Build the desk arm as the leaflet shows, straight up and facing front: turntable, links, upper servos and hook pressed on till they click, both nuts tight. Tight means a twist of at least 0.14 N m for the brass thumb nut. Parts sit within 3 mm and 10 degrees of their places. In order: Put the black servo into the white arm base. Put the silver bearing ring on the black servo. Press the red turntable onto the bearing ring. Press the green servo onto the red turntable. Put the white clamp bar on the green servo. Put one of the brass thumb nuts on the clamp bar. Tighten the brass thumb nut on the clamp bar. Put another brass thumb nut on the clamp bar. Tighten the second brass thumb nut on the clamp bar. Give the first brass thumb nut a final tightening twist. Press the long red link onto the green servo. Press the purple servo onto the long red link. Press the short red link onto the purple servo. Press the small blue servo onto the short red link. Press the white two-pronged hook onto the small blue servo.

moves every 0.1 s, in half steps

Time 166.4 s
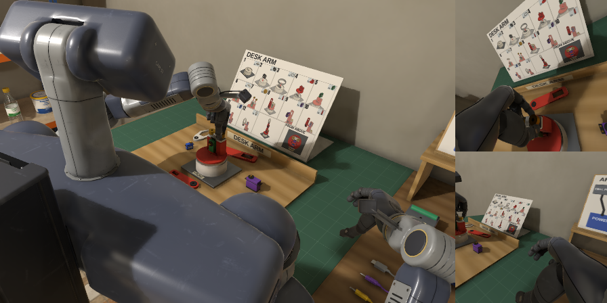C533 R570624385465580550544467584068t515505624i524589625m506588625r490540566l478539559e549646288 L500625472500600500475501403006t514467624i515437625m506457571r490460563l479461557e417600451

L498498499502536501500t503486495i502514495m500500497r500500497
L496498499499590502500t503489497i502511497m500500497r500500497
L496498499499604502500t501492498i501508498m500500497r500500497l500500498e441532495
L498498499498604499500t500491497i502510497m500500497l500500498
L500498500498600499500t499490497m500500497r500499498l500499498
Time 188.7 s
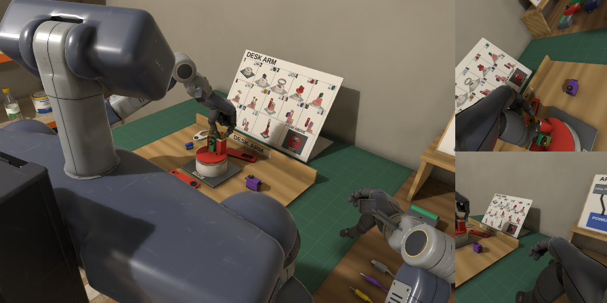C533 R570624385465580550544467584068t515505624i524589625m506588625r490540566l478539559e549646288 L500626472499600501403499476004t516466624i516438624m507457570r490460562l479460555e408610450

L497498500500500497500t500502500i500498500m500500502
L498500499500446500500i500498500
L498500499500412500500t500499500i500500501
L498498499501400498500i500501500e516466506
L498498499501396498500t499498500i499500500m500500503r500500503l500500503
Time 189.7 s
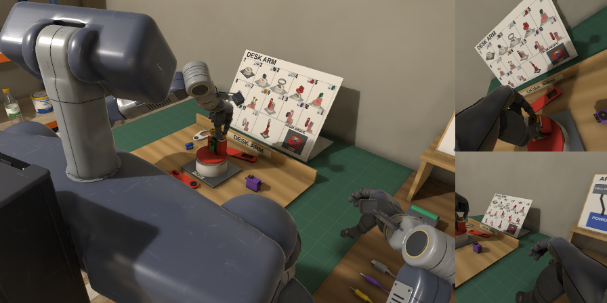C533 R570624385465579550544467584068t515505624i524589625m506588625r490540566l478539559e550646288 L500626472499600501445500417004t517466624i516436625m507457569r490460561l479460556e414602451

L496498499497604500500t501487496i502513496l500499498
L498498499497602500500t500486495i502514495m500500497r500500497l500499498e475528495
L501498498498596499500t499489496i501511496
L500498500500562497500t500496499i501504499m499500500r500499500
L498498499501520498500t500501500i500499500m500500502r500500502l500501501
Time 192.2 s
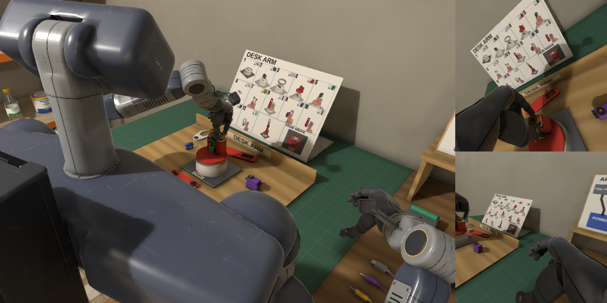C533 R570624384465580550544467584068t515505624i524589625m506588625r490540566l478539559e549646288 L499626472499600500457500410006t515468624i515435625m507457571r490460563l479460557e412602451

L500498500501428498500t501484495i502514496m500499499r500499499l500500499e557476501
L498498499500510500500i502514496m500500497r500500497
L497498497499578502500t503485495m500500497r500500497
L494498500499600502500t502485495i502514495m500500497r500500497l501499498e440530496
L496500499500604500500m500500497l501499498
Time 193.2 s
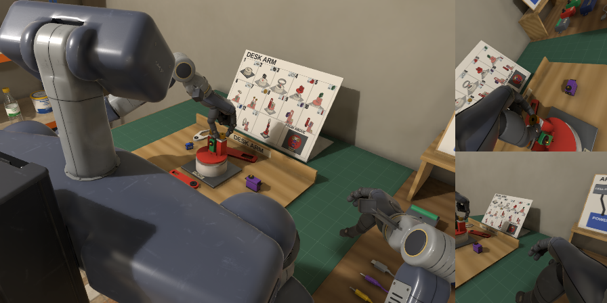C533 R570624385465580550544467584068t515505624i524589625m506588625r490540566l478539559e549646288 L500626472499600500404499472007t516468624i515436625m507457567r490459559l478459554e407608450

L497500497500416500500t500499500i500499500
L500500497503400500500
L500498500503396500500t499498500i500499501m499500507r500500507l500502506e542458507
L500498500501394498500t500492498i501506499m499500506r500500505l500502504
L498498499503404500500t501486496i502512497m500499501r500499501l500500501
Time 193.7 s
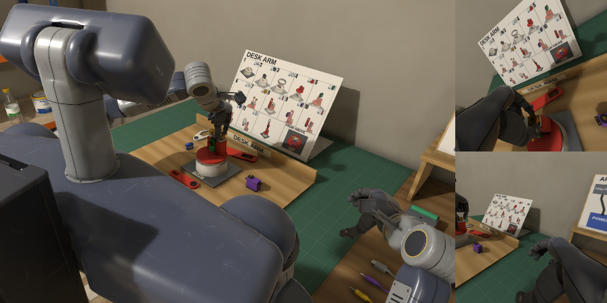C533 R570624385465580550544467584068t515505624i524589625m506588625r490540566l478539559e550647288 L500626472500600500467500406005t514467624i516435625m506457572r490460564l478461558e414600451

L497498500502476501500t502484494i502514495m500500497r500500497l501499497e520484501
L497498500500558503500t503484495i502515496r500500497
L494498500499594502500t502485495m500500497r500500497l501499498
L496498499498602499500m500500497l500500498e444536495
L498498499498602499500t500486496i502513496m500500497r500500497l500500498
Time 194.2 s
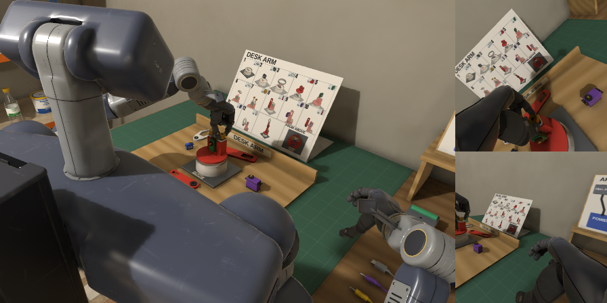C533 R569624385465580550544467584068t515505624i524589625m506588625r490540566l478539559e549646288 L499626472498600500419499441004t516465624i516436625m506457567r490459560l479460554e407603450

L500498500500600500500t500489497i501510497m500500497l500500498
L500498500501570498500t500491497i501508497r499499497l500499498
L498498499500530497500t499493498i500506498m500499498l500499498
Lt499494498i500504499
Lt499493498i501507498m500499499r500498499
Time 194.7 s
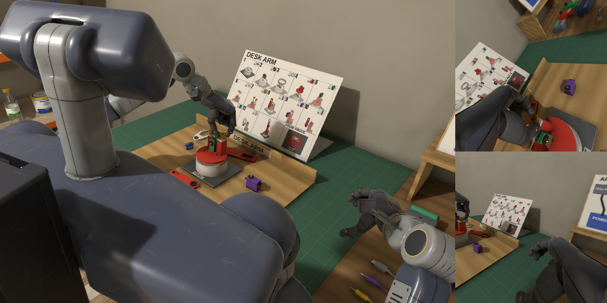C533 R570624385465580550544467584068t515505624i524589625m506588625r490540566l478539559e549646288 L500626472500600500402500479005t516466624i515435625m506456563r490458556l478459551e407608450

Lr500499500
Lt500497499i501503499
Lt500501500i500499500r500501500
L498498499502470501500t500502500i500498500e503504500
L498498499502428501500t500500499i500499500
L498500496500404500500t501500500i500499500
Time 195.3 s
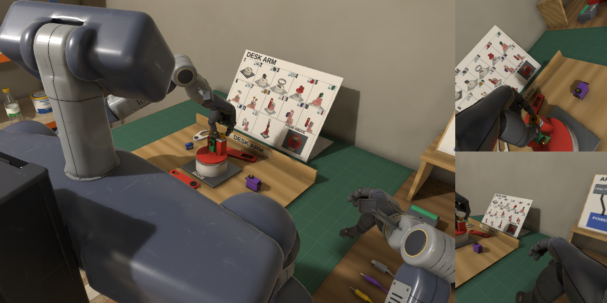C533 R570624385465580550544467584068t515505624i524589625m506588625r490540566l478539559e549646288 L499626472499600500416499446009t515468624i515434625m506455563r490458556l478459551e407608450

L500498497501398498500t501499500i500501500
L500498500503396500500t500501500i500503500m500501511r500501510l501502508
L500498500503394500500
L498498499503442500500t499500500i500501500
L498498499502528501500t500493499i500504499m500500502r500500501
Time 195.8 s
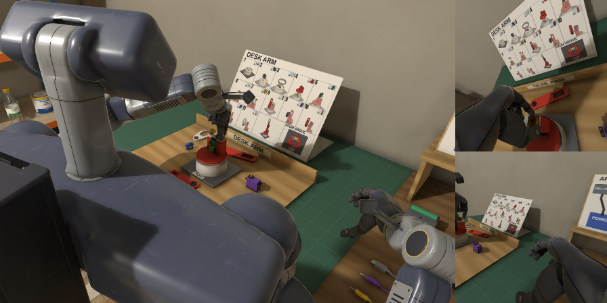C533 R570624384465579550544467584068t515505624i524589625m506588625r490540566l478539559e549646288 L500626472499600501471501404008t515469624i515436625m506457574r490459566l479461559e419602451

L494500500499584502500t501486496i502510497m500500497r500500497l500500498e443524499
L492500501497602500500t501484495i502513496
L494500500500606500500t500485495i502514496m500500497r500500497l501500497
L499500502500606500500i502515495m500500497r500500497l501499498e481526494
L499498502498586499500t500492498i501508498m500500499r500500499l500500499
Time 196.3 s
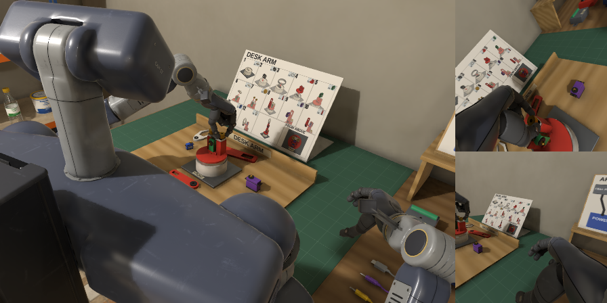C533 R570624385465580550544467584068t515505624i524589625m506588625r490540566l478539559e550646288 L500626472498600501405499468004t516466624i516438625m507456569r490460561l479460556e408609450

L497498500500544497500t500499500i500499500m500500501r500500501l500500501
L497500500501494498500t500501500i500498500m500500502r500500502
L497500500500442500500i500498500l500500501
L498500499500410500500t500499500i500501500e502472504
L498498499501398498500i500501500
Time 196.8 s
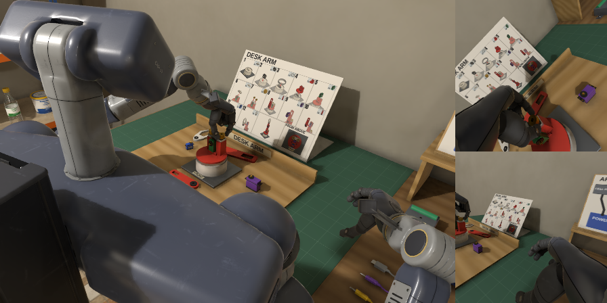C533 R570624384465580550544467584068t515505624i524589625m506588625r490540566l478539559e549646288 L499626472498600501424499435008t516468624i516435625m507456571r490460563l479461557e408607450

L498498499501396498500t499496499m500500503r500500503l500500503
L501498498501396498500t500490497i501507498m500500501r500500501l500500501e567462504
L501498498501422498500t501484495i501513496m500500497r500500497l500499498
L498498499500500500500t503484495i502514496m500500497r500500497l501500497
L498498499499572502500t504484495i502514496m500500497r500500497l501499498
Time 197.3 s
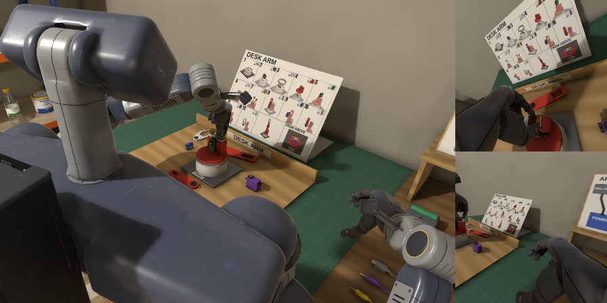C533 R570624384465579550544467584068t515505624i524589625m506588625r490540566l478539559e550647288 L500626472499600501460500408004t516466624i516436625m507457570r490460562l479460556e417601451

L496498499499600502500t503485495m500500497r500500497l501499498e440526496
L496498499499604502500t501486495l500500498
L498498499498604499500m500500497r500500497l500500498
L500498497498594499500t500490497i501510497
L500498497500558497500t500497499i500503499m500500501r500500501l500499500
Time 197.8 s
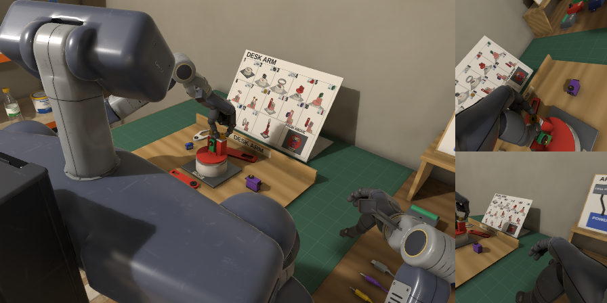C533 R570624385465580550544467584068t515505624i524589625m506588625r490540566l478539559e549646288 L499626472499600501403499475005t517466624i516436625m507456566r490460558l479459553e408609450

L500498497501514498500t500501500i500499500l500500501
L498498499500462500500t500502500i500498500e492488501
L498500499500418500500t500499500i501500500
L498500499500400500500t500499500i501500500
L500498497501398498500t498500500i499501500m499500507r500500506l500501505e535462506
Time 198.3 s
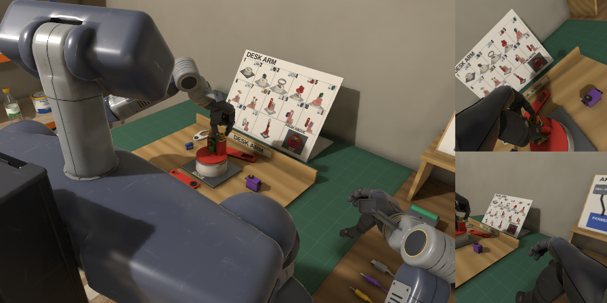C533 R569624384465580550544467584068t515505624i524589625m506588625r490540566l478539559e549646288 L499626472499600500432499427008t517468624i517435625m507456568r491460560l478460554e408606450

L500498500503396500500t499496499i499502500m499500506
L497498500503400500500t500489497i500509498m500500502r499499502l501501502
L498498499502466501500t502483494i502514495m500500497r500500497l501500498
L498498499500550503500i502514495r500500497e460508500
L494498500499594502500t502485495m500500497r500500497l501500498
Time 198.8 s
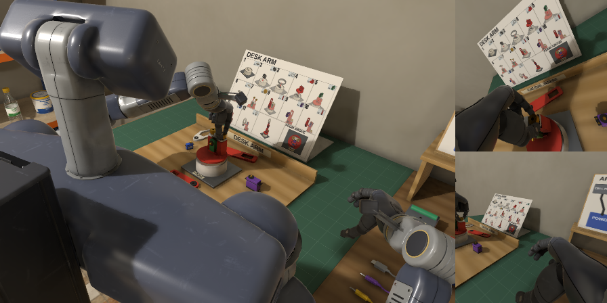C533 R570624384465579550544467584068t515505624i524589625m506588625r490540566l478539559e549646288 L500626472498600500450499414004t516465623i516436625m506457570r490460562l479461556e414601451

L494498500500604500500i502515495m500500497r500500497l500500498
L498498499500602500500m500500497l500500498
L500498500498600499500i502514496
L500498500498574499500t500493498i501507498e501512498
L498498499501534498500t500500499i500499500m500500502r500500501l500500501
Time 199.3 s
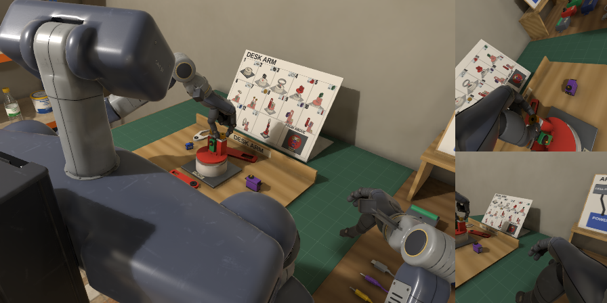C533 R570624385465580549544467584068t515505624i524589625m506588625r490540566l478539559e549646288 L500626472499600500402499478005t516466624i515436625m506457567r490460560l479461554e407609450

L497498497501482498500t500501500i500498500m500500502
L497498497500432500500t500501500
L498498499500406500500t500499500i500501500
L500498497501398498500i500501500e529460506
L500500497503394500500t499498500m500500505r500500505l500500504
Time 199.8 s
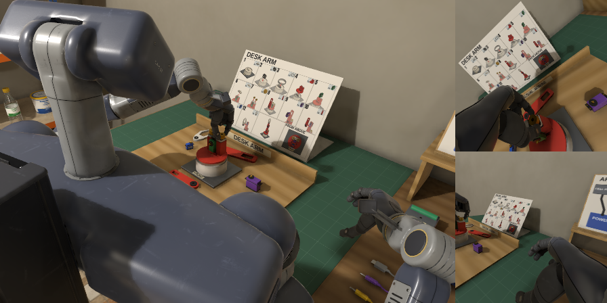C533 R570624384465580550544467584068t515505624i524589625m506588625r490540566l478539559e549646288 L499626472499600500441500419007t516468624i515435625m506457569r491460561l479461555e409604450

L500500500502394501500t500492498i501507498m500500503r500499503l500500503
L500498500503436500500t501486495i502513496m500499499r499499499l500499499
L498498499502518501500t502484495i502514496m500500497l501499497e484502500
L496498499499580502500m500500497r500500497
L494498500500602500500m500500497r500500497l501499498
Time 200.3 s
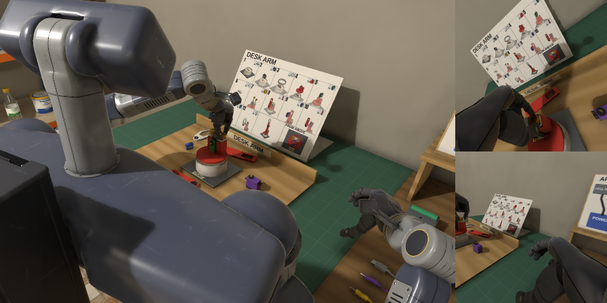C533 R570624385465579550544467584068t515505624i524589625m506588625r490540566l478539559e548646288 L499626472499600500440499420004t516465623i515436625m507457568r490459561l479460555e412602451

L496498499500604500500i502514496m500500497l500500498e457532495
L498498499500602500500m500500497r500499497l500500498
L500496500498588499500t500491497i501509497m500500499r500500499l500500499
L500498500498550499500t500498499i500502499m500500501r500500501l500500501
L500498497500504500500t500501500i500499500m500500502
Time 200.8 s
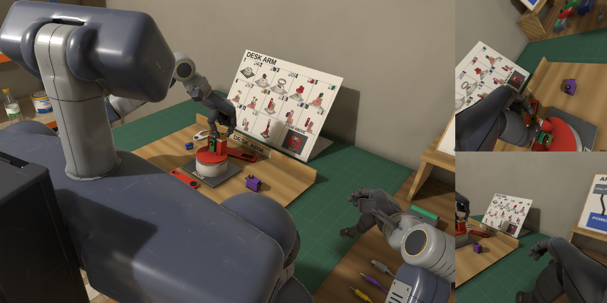C533 R570624385465580549544467584068t515505624i524589625m506588625r490540566l478539559e550646288 L500626473499600500402499478006t516467624i515436625m507456566r490459559l478459554e407608450

L498498496500450500500t500501500i500498500e492484501
L497498497501414498500t500499500i500499500
L498498499501400498500
L500500500501396498500t499499500m499500507r500501506l501502505e545460506
L500500500503396500500t500493498i501507499m500500505r500500505l501501504
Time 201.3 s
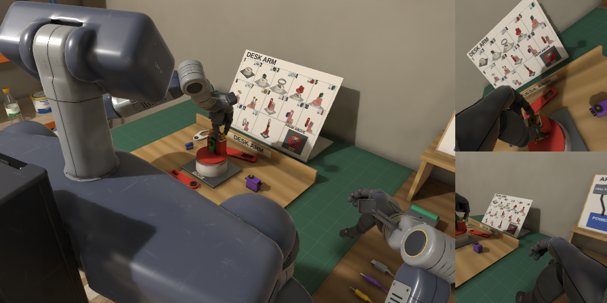C533 R570624384465580550544467584068t515505624i524589625m506588625r490540566l478539559e549646288 L499626472500600500451500413008t515468624i515434625m506457571r490460563l479461557e410601451

L498498499502410501500t501486496i502513497m500499500r500499500l501500500
L498498499502482501500t502484495i502514496m500500497r500500497e514490502
L498498499502562501500t503484495i502514496m500500497r500500497
L494498500499598502500m500500497r500500497l500500498
L494498500497604500500t501485495m500500497l500500498e447536494
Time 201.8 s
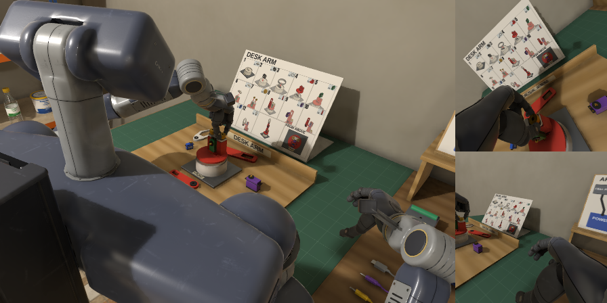C533 R569624385465580550544467584068t515505624i524589625m506588625r490540566l478539559e549646288 L499626472498600500431499428004t516465624i516436625m507456568r490459560l479460555e410602451

L498498499498604499500m500500497r500500497l500500498
L501498498500598500500t500486496i502513496m500500497r500499497l500499498
L501498498501566498500t500487496m500500497l500499498
L500498497500526497500t500488496i502511496m500499498
Lt499489496i501510497r499499499l500499499
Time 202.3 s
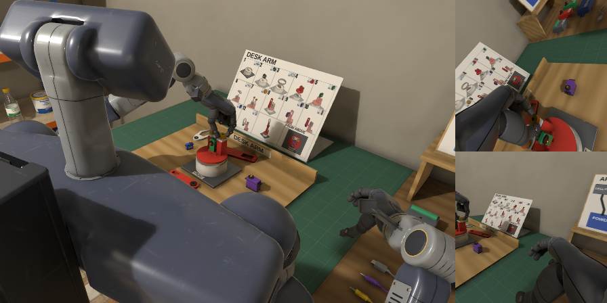C533 R570624385465580550544467584068t515505624i524589625m506588625r490540566l478539559e549646288 L500626472500600501402500479005t516466624i516436625m507456563r490458557l478459552e407608450

Lt499491497i501508498m500499499l500499499
Lt499495499i501505499
Lt500498499i501502499
L498498499502498501500t501500500i501500500m500501501r501501500l500501501
L498500499502466501500t500501500i500498500e500500500
L497500497500426500500i500499500e507500501
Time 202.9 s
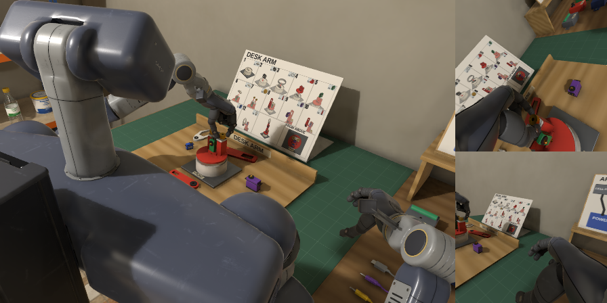C533 R570624385465580550544467584068t515505624i524589625m506588625r490540566l478539559e549646288 L500626472499600501408499461008t516468624i516434625m507456564r491459556l478459552e407608450

L497500497500404500500
L498498499501396498500t499500500i499499500m500500502r500500502l501501502
L500498500501394498500i499503501m500500511r499501510l501502508
L500498500503396500500e574464502
L498498499502450501500t500499500i500502500
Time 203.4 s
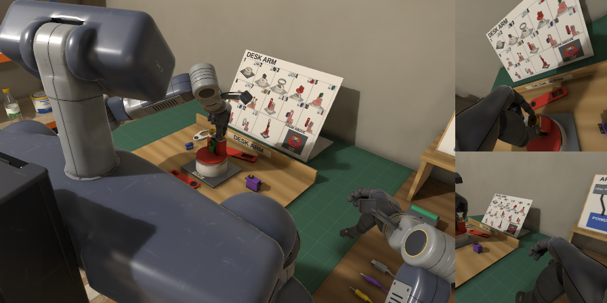C533 R570624385465580550544467584068t515505624i524589625m506588625r490540566l478539559e549646288 L500626472500600501475500403008t514469625i515435626m507456574r490460565l479461559e418602451

L497498500502536501500t501493498i501505498m499500501r500500501l500499500
L494500500499588502500t502489497i502508497m500500497r500500497l501500497
L494498500500602500500t501493498i501504498l501500497e439530495
L497498500500606500500t500491498i501507498m500500497r500500497l501500497
L497498500500606500500t499487496i501512496m500500497r500500497l501500498
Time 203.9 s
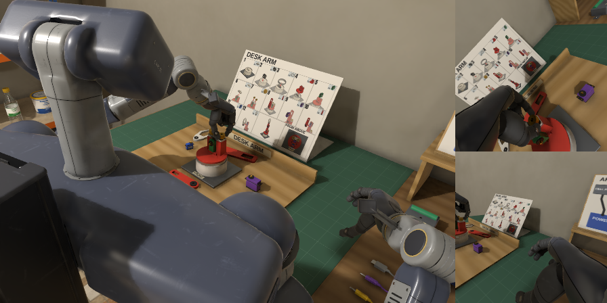C533 R569624385465580550544467584068t515505624i524589625m506588625r490540566l478539559e549646288 L499626472498600501412499453005t516466624i516436625m507456571r490460563l479461556e408607450

L500498500498582499500t500493498i501506498m500500499r500500499l500500499
L500498500500540497500t500501500i501500500m500500501r500500501l500500501
L498498499500488497500t500502500i501498500m500500502
L496498499500436500500t500502500i500498500e493484502
L497498497500408500500t500499500i499500500r500500501
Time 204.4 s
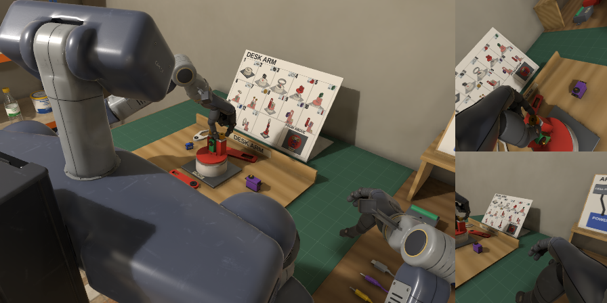C533 R570624385465580550544467584068t515505624i524589625m506588625r490540566l478539559e549646288 L499626472498600500414499449009t516469624i516435625m507456571r490460563l479461557e407609450

L498498499501398498500t500499500i500501500
L500500500501396498500t499498499i499500500m500500503r500500503l500500503e547460506
L501500498501396498500t500491498i501506499m500500501r500499501l500500501
L500498497503428500500t500485495i501512496m500500497r500499498l500499498
L498498499502510501500t502483495i502514496m500500497r500500497
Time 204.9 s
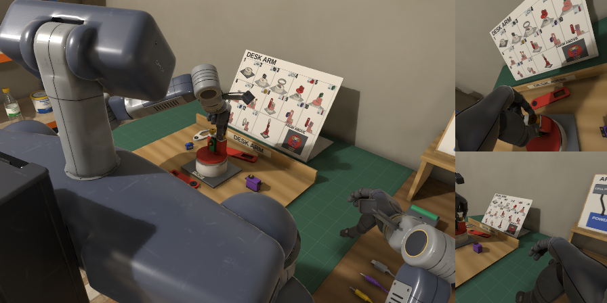C533 R570624384465579550544467584068t515505624i524589625m506588625r490540566l478539559e549646288 L500626472499600501473501404005t514466624i515436624m507456571r490459563l479460557e419601451

L497498500499578502500i502514495m500500497r500500497e446520499
L494498500499602502500i502514496m500500497r500500497l501499498
L496498499497604500500t501486495l501499498
L500498497498602499500t500486495m500500497r500500497l500499498e475528495
L501498498500592497500t500490497i502510497l500500499
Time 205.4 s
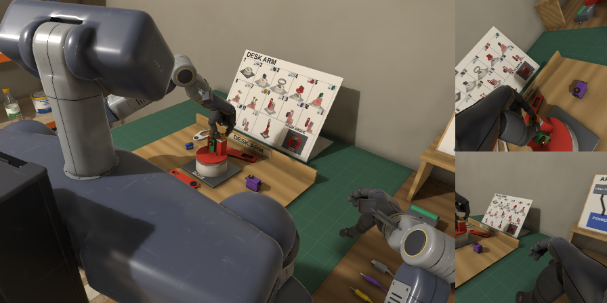C533 R570624385465580550544467584068t515505624i524589625m506588625r490540566l478539559e549646288 L499626472499600501407499464004t516465624i515436625m507456567r490460559l479459553e407608450

L498498499500554497500t500497499i501503499m500500501r500500501l500500501
L500498497500508500500t500501500i500499500
L497498497500456500500t500502500i500498500
L497498497500416500500t500499500i500499500
L498498499503400500500t501499500e516462506
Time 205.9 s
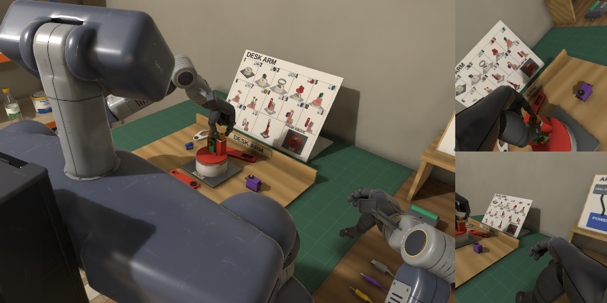C533 R569624384465580550544467584068t515505624i524589625m506588625r490540566l478539559e549646288 L499626472499600500420499440008t516468624i515434625m507456568r490460561l479459555e407608450

L501500498503396500500t499499500m499500506r500500505l500502505
L500500500501396498500t500493498i501506499m499500505r500500504l500502504
L500498500501406498500t500486496i501512497m499500500r500499500l500501500e570468501
L498498499502474501500t502484495i502514496m500500497r500500497
L498498499500556503500t503484495i502514496r500500497l501499497
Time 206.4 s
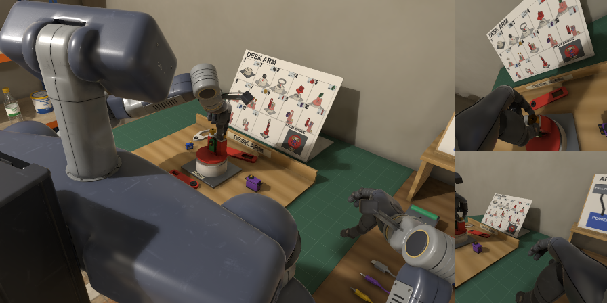C533 R570624384465579550544467584068t515505624i524589625m506588625r490540566l478539559e550646288 L500626472499600500465500406004t515465624i516436625m506456570r490459562l478461556e417600451

L494498500499596502500m500500497r500500497l501499498e434528497
L494498500500604500500t501485495m500500497l501499498
L498498499500602500500m500500497r500500497l500500498
L501498498498600499500t500487496i502513496l500500498
L500498500498570499500t500494498i501506498r500500499l500500499
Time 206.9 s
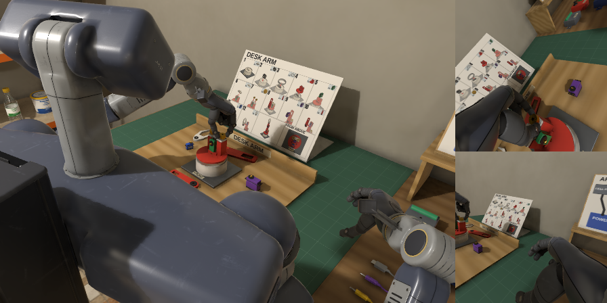C533 R570624385465580550544467584068t515505624i524589625m506588625r490540566l478539559e549646288 L500626473499600500404499473004t516466624i516436625m506456566r491459558l479460553e407608450

L498498499501528498500t501500500i500499500m500500501r500500502l500500501
L497498497501476498500t500502500i500498500r500500502e492494501
L497498497500430500500t500499500i499500500
L497498497500404500500t500499500i499500500m500500501
L500498497501396498500i500501500e529460506
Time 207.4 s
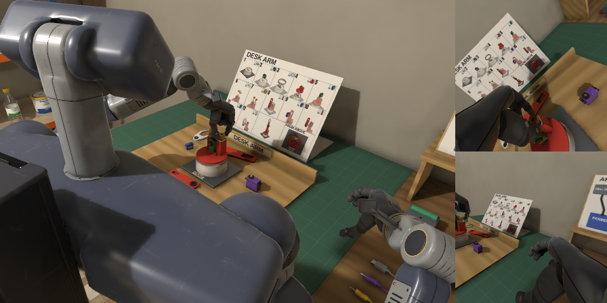C533 R569624384465580550544467584068t515505624i524589625m506588625r490540566l478539559e549646288 L499626472499600500428499431008t516468625i515434625m506456567r491459560l479460554e407606450

L501500498503396500500t499494498i500504499m500500506r499500505l500501505
L500500500502396501500t500488496i501510497m500500503r499500503l500501503
L500498500502442501500t502483494i502514495m500500499r500499499l500500499
L499498502502526501500i502514496r500500497l501499498e482502500
L494498500500584500500t503485495m500500497r500500497l501499498
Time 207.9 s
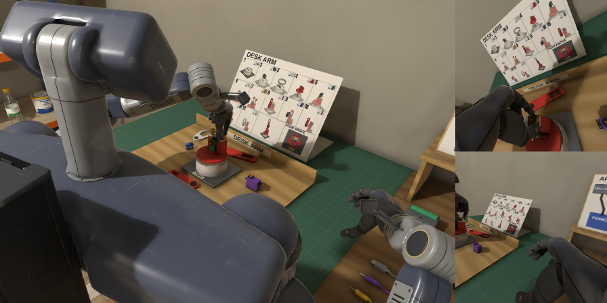C533 R570624384465579550544467584068t515505624i524589625m506588625r490540566l478539559e550646288 L500626472499600500455499411004t516465624i516436624m506457568r490459561l479460555e415600451

L493498499500602500500m500500497r500500497l501499498
L496498499500604500500m500500497e463532495
L500498500500602500500m500500497r500499497l500500498
L500498500498586499500t500491498i501508498m500500499r500500499l500500499
L500498497500546497500t500498500i500501500m500500501r500500501l500500501
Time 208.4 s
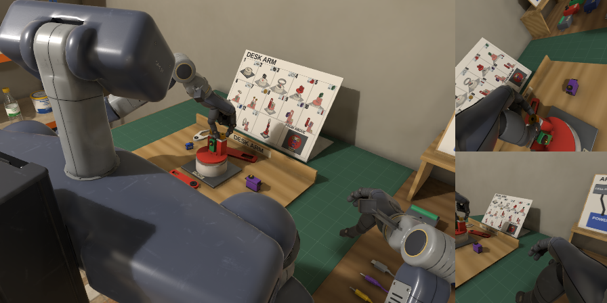C533 R570624385465580550544467584068t515505624i524589625m506588625r490540566l478539559e549646288 L500626472499600500403499477005t516466624i515436625m506456565r490459558l479459553e407608450

L500498497501498498500t500501500i500499500m500500502
L497498497500446500500t500501500i500498500e500500500
L497500497500412500500t500499499i500501499
L498500499501398498500i500501500
L500498500503396500500t499499500i500498501m500500508r500501507l500502506
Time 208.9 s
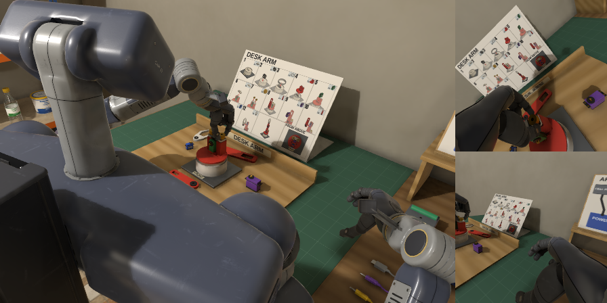C533 R570624384465580550544467584068t515505624i524589625m506588625r490540566l478539559e549646288 L499626472499600500436500423007t516468624i515434625m506457567r490459560l478459554e409606450

L500498500502394501500t500493498i501505499m500500507r500501506l500502505
L500496500503414500500t501487496i502511497m500499502r500500501l500500501
L500498500503492500500t502484494i502515495m500500497r500500497l501499497
L498498499500568500500t502485495e453516500
L494498500499598502500m500500497r500500497l501499498
